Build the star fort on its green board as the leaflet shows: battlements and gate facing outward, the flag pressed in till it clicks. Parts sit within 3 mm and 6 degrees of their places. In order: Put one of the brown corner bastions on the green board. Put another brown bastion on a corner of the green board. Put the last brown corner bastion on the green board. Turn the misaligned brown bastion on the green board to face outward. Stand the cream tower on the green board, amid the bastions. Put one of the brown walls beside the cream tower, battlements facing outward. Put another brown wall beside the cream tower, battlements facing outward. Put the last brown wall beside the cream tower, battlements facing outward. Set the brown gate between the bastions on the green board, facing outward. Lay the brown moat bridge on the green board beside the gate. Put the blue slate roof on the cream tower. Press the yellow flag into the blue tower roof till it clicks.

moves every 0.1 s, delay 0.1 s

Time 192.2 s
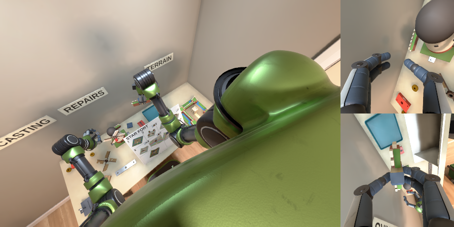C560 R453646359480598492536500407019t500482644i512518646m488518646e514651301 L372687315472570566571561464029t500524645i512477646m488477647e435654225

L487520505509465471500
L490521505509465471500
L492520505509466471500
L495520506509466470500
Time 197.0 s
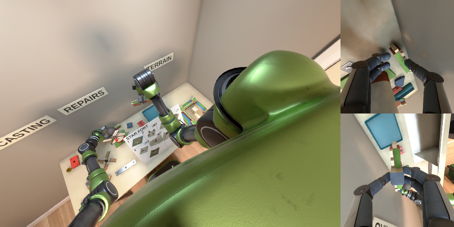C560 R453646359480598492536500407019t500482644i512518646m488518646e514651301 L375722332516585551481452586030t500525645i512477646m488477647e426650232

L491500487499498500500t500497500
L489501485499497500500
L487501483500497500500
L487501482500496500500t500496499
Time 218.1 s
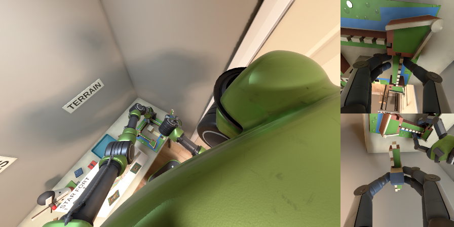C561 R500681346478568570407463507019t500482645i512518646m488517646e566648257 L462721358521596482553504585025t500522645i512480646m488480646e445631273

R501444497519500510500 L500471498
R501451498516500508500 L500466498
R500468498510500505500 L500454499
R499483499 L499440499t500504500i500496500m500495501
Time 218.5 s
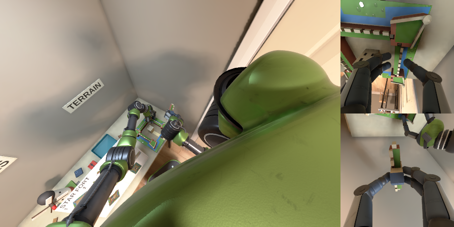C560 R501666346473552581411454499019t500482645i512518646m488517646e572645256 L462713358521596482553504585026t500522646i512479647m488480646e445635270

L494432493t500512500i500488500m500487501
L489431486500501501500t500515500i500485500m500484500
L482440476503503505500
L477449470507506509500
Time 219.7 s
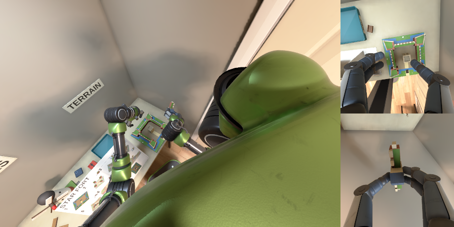C560 R500661346472548583412453497019t500482645i512518646m488517646e573644257 L439666330481596521574500567057t500538646i512464647m488463646e446654228

L454468446510507509500
L455469448
L460473454
L468478462
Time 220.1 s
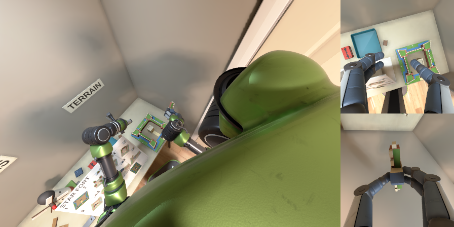C560 R500661347472548583412453497019t500482645i512518646m488517646e573645257 L424656313474590534579500561057t500538646i512464647m488463646e446656217

L479486476
hold
L497497496
hold
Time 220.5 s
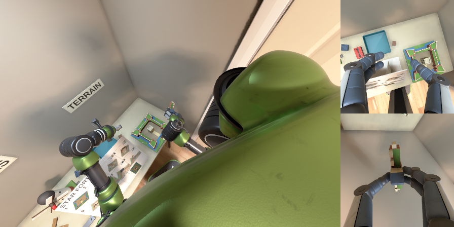C560 R500661347472548583412453497019t500482645i512518646m488517646e574645257 L417651306474590534580500561057t500538646i512464647m488463646e446656216

hold
L500500499
hold
hold
L500501499
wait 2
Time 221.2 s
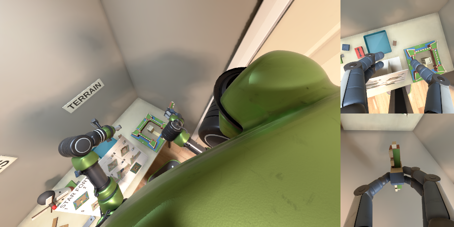C560 R500661347472548583412453497019t500482645i512518646m488517646e573645257 L417652305474591533579500561057t500538646i512464647m488463646e446656216

hold
L500499500
R500494499e500495499 L500494500e500495500
R500486499e500487499 L500486499e500487500
R500476499e500479500 L501476499e500479501
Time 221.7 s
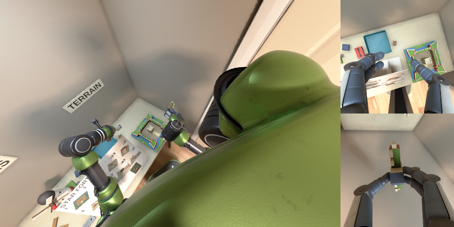C560 R500661347472548583412453497019t500482645i512518646m488517646e573645257 L417651306474591533579500561057t500538646i512464647m488463646e446656216

R501470499e499475500 L501470499e499474502
R501468499e499473500 L501468499e499473503
R501469499e499473500 L500470499e499473502
R500474499e500473500 L500474499e501473499
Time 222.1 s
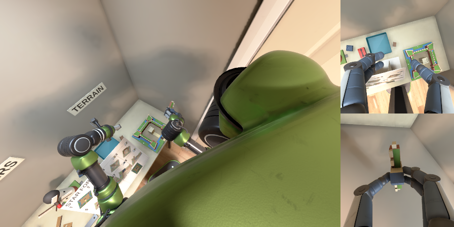C560 R500660347472548583412453497019t500482645i512518646m488517646e573646257 L417650306474591534579500561057t500538646i512464647m488463646e446657217

R500482499e501475499 L500482499e502476495
hold
hold
hold
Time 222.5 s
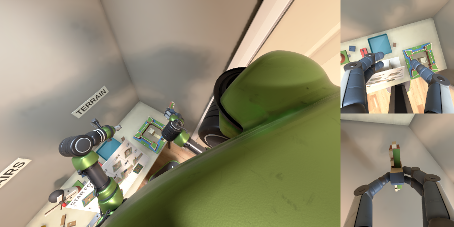C560 R500662347472548583412453497019t500482645i512518646m488517646e573645257 L417652306474591533579500561057t500538646i512464647m488463646e446656216

hold
hold
B502506504
B505516511
B509528519
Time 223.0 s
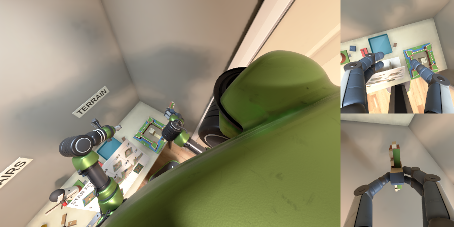C561 R499662346471548583412452497019t500482645i512518646m488517646e571644256 L416651305473591533579501561057t500538646i512464647m488463646e444656215

B512538526
B515547532
B517555537
B519560540
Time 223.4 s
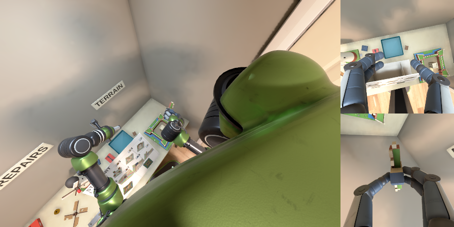C560 R500662346471548583412453497019t500482645i512518646m488517646e573645257 L416652305474591533579500561057t500538646i512464647m488463646e446656215

L501499499 B519563543
B519563543
B518562542
B517558540
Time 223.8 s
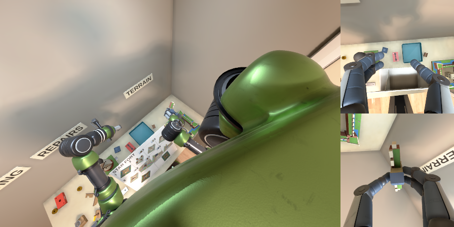C560 R501662346472548583412453497019t500482645i512518646m488517646e574644257 L417652305474591533579500561057t500538646i512464647m488463646e447656215

B516552536
B514544531
B511535524
B508525517
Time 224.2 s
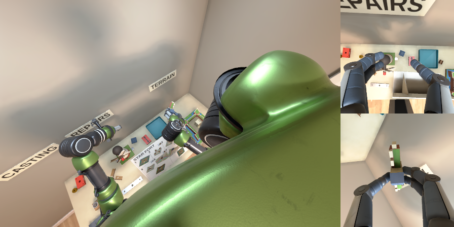C560 R501661347472548583412453497019t500482645i512518646m488517646e578644258 L418652306475591534579500561057t500538646i512464647m488463646e450656218

Rt500513495m500490497 B504513509
hold
hold
hold
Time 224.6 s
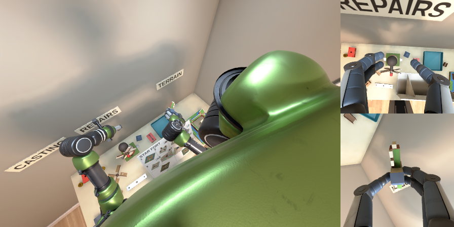C560 R501661347472548583412453497019t500482645i512518646m488518646e574644257 L417652306474591534579500561057t500538646i512464647m488463646e447656216

hold
hold
hold
hold
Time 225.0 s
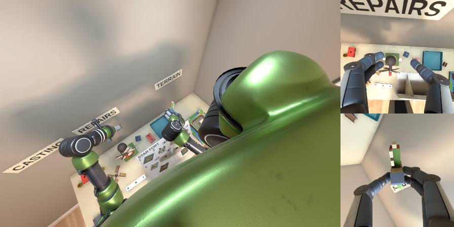C560 R500662347472548583412453497019t500482644i512518646m488518646e574644257 L417652305474591533579500561057t500538646i512464647m488463646e446656216

hold
hold
hold
R510505505497504497500
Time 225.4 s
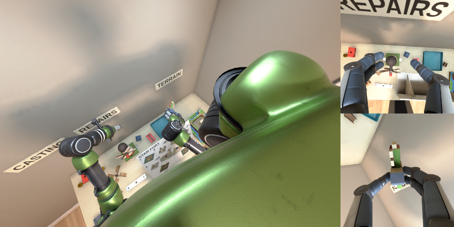C560 R500662347472548583412453497019t500482644i512518646m488518646e573645257 L417652306474591533579500561057t500538646i512464647m488463646e446656216

R519511510492508493500
R531519518487513488500
R541524523482517485500
R548528526479518485500
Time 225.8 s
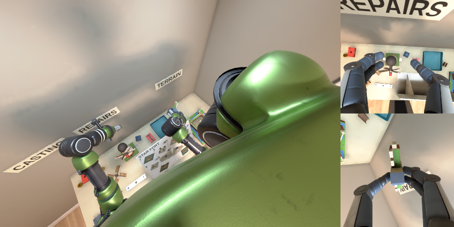C560 R509667352487560579408463513019t500482644i512518646m488518646e563648255 L417652306474591533579500561057t500538646i512464647m488463646e446656216

R552528526478517487500
R554527522478515492500
R555526516479513496500
R557525508480511499500
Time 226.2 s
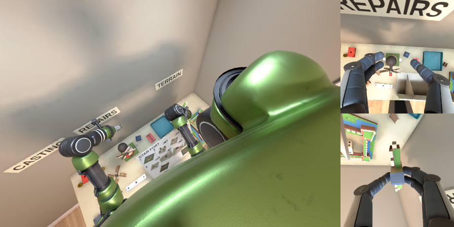C560 R525676359506576564409479534019t500482644i512518646m488518646e550652257 L417652305474591533579500561057t500538646i512464647m488463646e446656216

R558525500480510501500
R560527491480510503500
R560530486481511503500
R559536482484513502500
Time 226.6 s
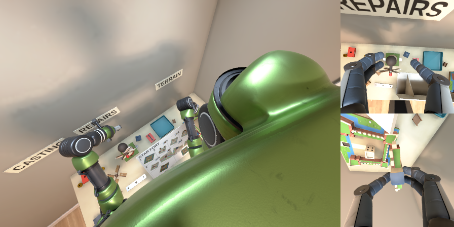C560 R544685358511589544414487549019t500482644i512518646m488518646e540654260 L417652305474591533579500561057t500538646i512464647m488463646e446656216

R558540482486514501500
R556544482488515501500
R555545482490515500500
R554547481491515500500
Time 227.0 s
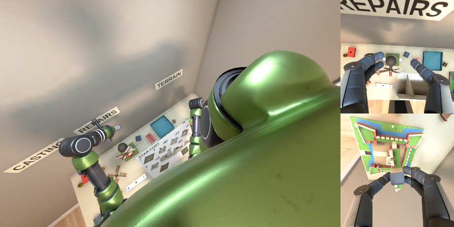C560 R565701352515596525424495565019t500482644i512518646m488518646e533654264 L417652305474591533579500561057t500538646i512464647m488463646e446656216

R551547481493514500500
R544545483494512501500
R534540487496509501500
R522533491497506501500
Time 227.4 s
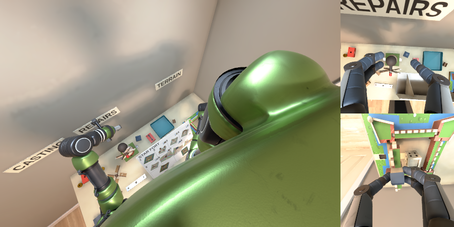C560 R579714347516597516433499574019t500482644i512518646m488518646e531655268 L417652305474591533579500561057t500538646i512464647m488463646e446656216

R512526495
R505517497
R502511498500501500500
hold
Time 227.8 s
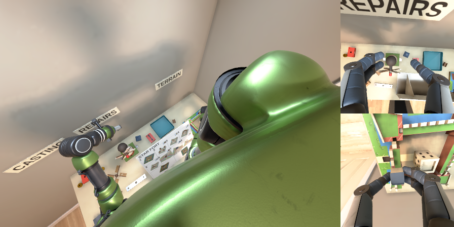C560 R584723345516598513436500577019t500482644i512518646m488518646e532655272 L417652305474591533579500561057t500538646i512464647m488463646e446656216

hold
R500500499
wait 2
R500500499501500500500
R499502499502500501500
R499504498
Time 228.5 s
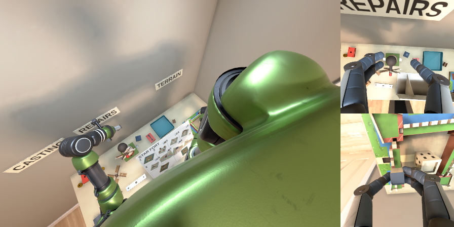C560 R584724345516598514436500577019t500482644i512518646m488518646e532655272 L417652305474591533579500561057t500538646i512464647m488463646e446656216

R499506498
R499507498
R500507498
R500507499
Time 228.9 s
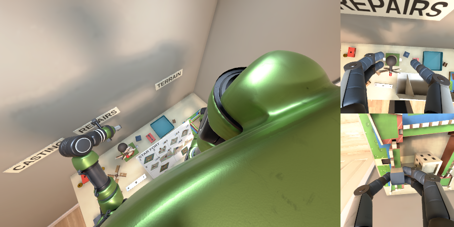C560 R583726345515598515437498577019t500482644i512518646m488518646e532655272 L417652305474591533579500561057t500538646i512464647m488463646e446656216

R500507499
R500507499
R500506499t500512496m500489496
R500506499
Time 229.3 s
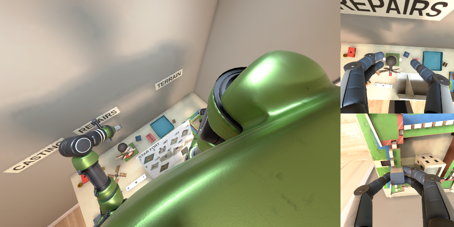C560 R583728345515598515436498577019t500482644i512518646m488518646e532655272 L417652305474591533579500561057t500538646i512464647m488463646e446656216

R500506499
R500507499
R500507499
R501507499
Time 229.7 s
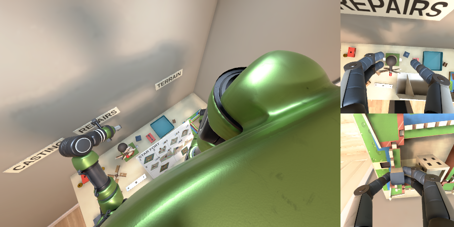C560 R583731345515598515437498577019t500482645i512518646m488518646e532656273 L417652305474591533579500561057t500538646i512464647m488463646e446656216

R501506499
R501506499
R500506499
R500505499
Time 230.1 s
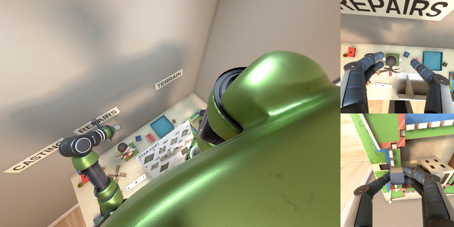C560 R583734345515598515437498577019t500482645i512518646m488518646e532656274 L417652305474591533579500561057t500538646i512464647m488463646e446656216

hold
R500501498
hold
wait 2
Rt500509497i500493498m500492497
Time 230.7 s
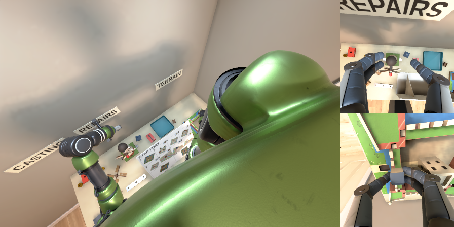C560 R583734345515598515437498577020t500481645i512518646m488518646e533656274 L417652306474591533579500561057t500538646i512464647m488463646e446656216

Rt500503499i500497499m500497499
Rt500499500i500501500m500501500
Rt500498500i500502500m500502500
Rt500497500i500503500m500503500
Rt500497500i500503500m500503500
R500499499
Rt500498500i500502500m500502500
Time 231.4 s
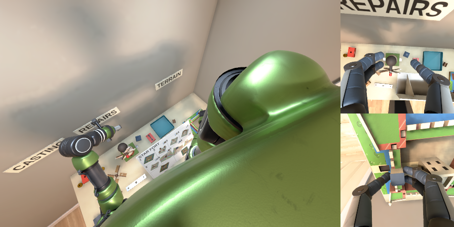C560 R583735345515598515437498577027t500478645i512522646m488521646e532656274 L417652305474591533579500561057t500538646i512464647m488463646e446656216

R500496499t500498500m500502500
R500485499i500501500
R499472499501501500500i500501500
R490465504506510502500
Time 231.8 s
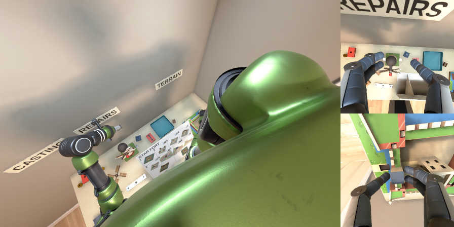C560 R583732345515598515437498577030t500476645i512523646m488523646e532656273 L417652305474591533579500561057t500538646i512464647m488463646e446656216

R479465508510521504500t500499500i500501500m500501500
R466474514514532507500
R457483519516538510500
R451492523516541512500
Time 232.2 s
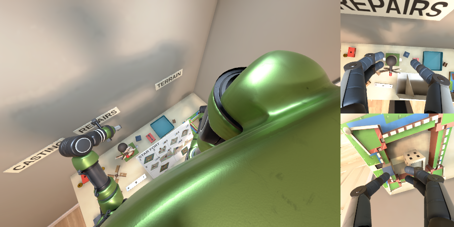C560 R574721350515596524463483591032t500475645i512524646m488524646e532655271 L417652306474591533579500561057t500538646i512464647m488463646e446656216

R448498526515543513500
R445502527512544514500
R443503526509545515500
R441502523505545515500
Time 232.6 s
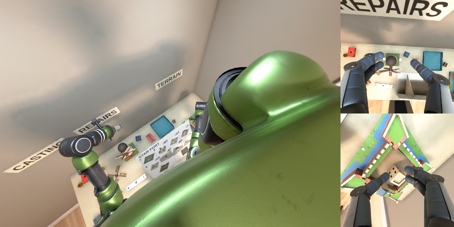C560 R556721359516594531513467593032t500475645i512524646m488524646e534656273 L417652305474591533579500561057t500538646i512464647m488463646e446656216

R439499520503545516500
R436496513501544517500
R434493507501544518500
R432490499501544519500
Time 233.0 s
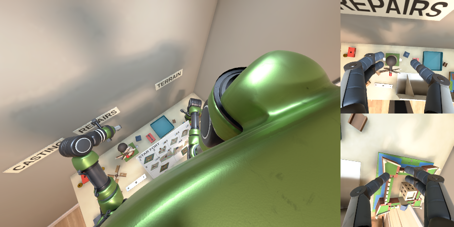C560 R538721364515595527557469577032t500475645i512524646m488524646e535656276 L417652305474591533579500561057t500538646i512464647m488463646e446656215

R432488494502544520500
R432487491501544521500
R433486489500543523500
R434486489498542524500
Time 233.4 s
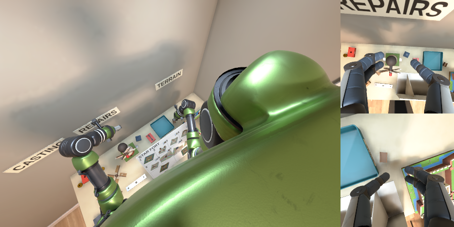C560 R513717363505597522594487533032t500475645i512524646m488524646e536655270 L417652305474591533579500561057t500538646i512464647m488463646e446656216

R437486489497540525500
R445487491496535523500
R455488492496529520500
R472492494497519514500
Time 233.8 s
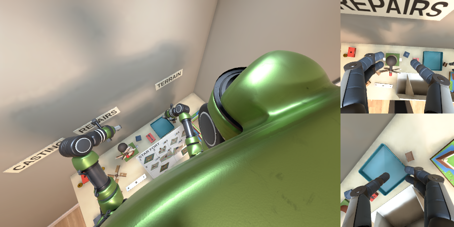C560 R494712359490598519599512492032t500475645i512524646m488524646e539654264 L417652305474591533579500561057t500538646i512464647m488463646e446656216

R486496497
hold
R499500499
hold
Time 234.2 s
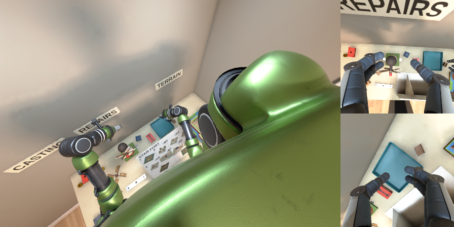C560 R490712359485597519597519483032t500475645i512524646m488524646e540654263 L417652305474591533579500561057t500538646i512464647m488463646e446656216

hold
B499498500
B497491498
B493480495
B489469493
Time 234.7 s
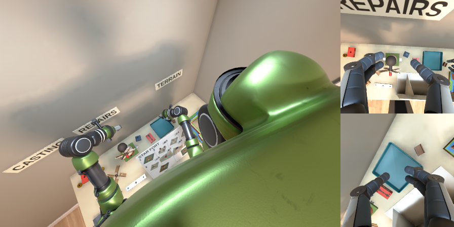C560 R491711359485597519597518484032t500475645i512524646m488524646e541654263 L417652306474591534579500561057t500538646i512464647m488463646e448656216

B486459491
B483451489
B480445488
B478441487
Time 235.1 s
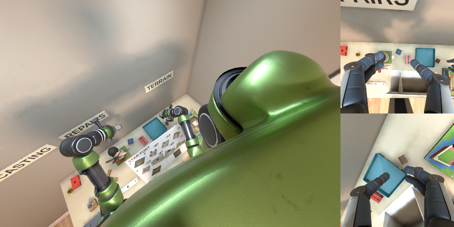C560 R491712359485597519597519483032t500475645i512524646m488524646e544654264 L418652306474591534579500561057t500538646i512464647m488463646e450656217

B478439486
B478438486
B478439486
B479441486
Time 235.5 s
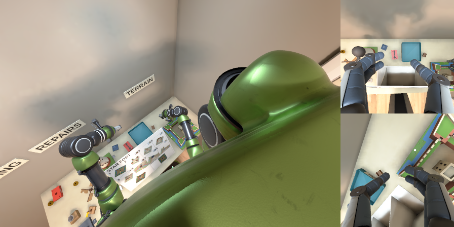C560 R490712359484597519597519484032t500475645i512524646m488524646e543654264 L417652305474591533579500561057t500538646i512464647m488463646e449656217

B480446487
B483453489
B486461492
B490470494
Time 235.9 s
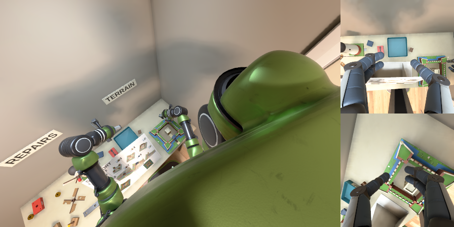C561 R489712358484597518597519484032t500475645i512524646m488524646e538654262 L416652305474591533579501561057t500538646i512464647m488463646e445656215

B493480496
hold
hold
hold
